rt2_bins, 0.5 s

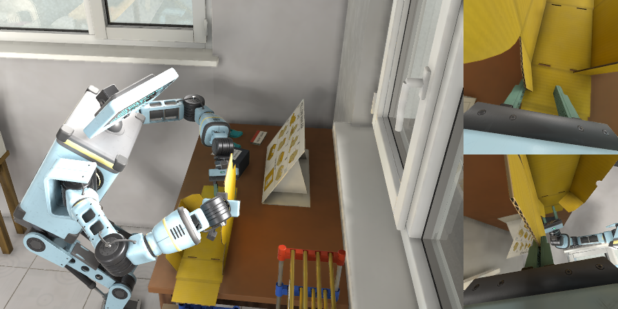R 571 -269 233, 7 83 -56, -100 7 -2, 3. L 550 -9 44, 8 -60 -80, -99 5 -14, 54. Base. Camera 670 -1514 1253, -5 83 -55, 100 6 -1

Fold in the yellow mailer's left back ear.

0 128 128 128 128 128 128 255 109 82 146 174 113 135 130 128 128 128
